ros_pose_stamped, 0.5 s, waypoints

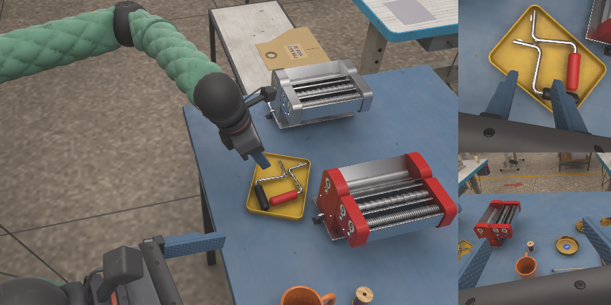R 543 -507 1167, 96 1 -30, 5 -99 13, 110. L 761 -124 892, 44 -6 -90, -13 -99 0, 40. Camera 457 -715 1609, 25 64 -73, 93 -37 -1
right_pose: {position: {x: 0.5432, y: -0.5065, z: 1.1669}, orientation: {x: 0.803, y: 0.058, z: 0.592, w: 0.039}}
right_gripper: {position: 0.1100}
left_pose: {position: {x: 0.7605, y: -0.1241, z: 0.8915}, orientation: {x: 0.972, y: -0.063, z: 0.226, w: 0.014}}
left_gripper: {position: 0.0398}

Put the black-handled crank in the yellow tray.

right_pose: {position: {x: 0.5427, y: -0.5061, z: 1.1674}, orientation: {x: 0.802, y: 0.058, z: 0.593, w: 0.039}}
left_pose: {position: {x: 0.7025, y: -0.0931, z: 0.9461}, orientation: {x: 0.972, y: -0.063, z: 0.226, w: 0.014}}
